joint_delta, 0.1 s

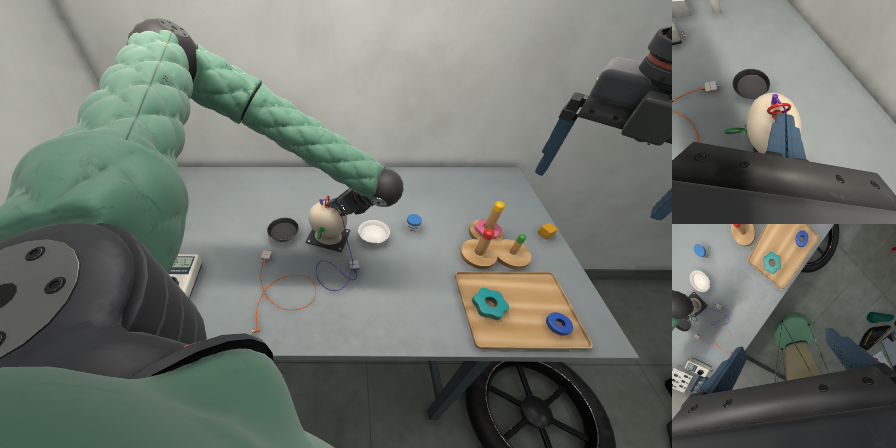R joints 102 30 -79 124 107 -98 96, 543 13 537, 0 0 -100, 0 -100 0, 110. L joints 95 58 -128 115 54 -101 -25, 633 500 152, 0 74 -67, 100 0 0, 1. Torso joints 817. Camera 126 56 777, 52 45 -73, 65 -76 0

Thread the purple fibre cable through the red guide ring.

L500500500500500500500499
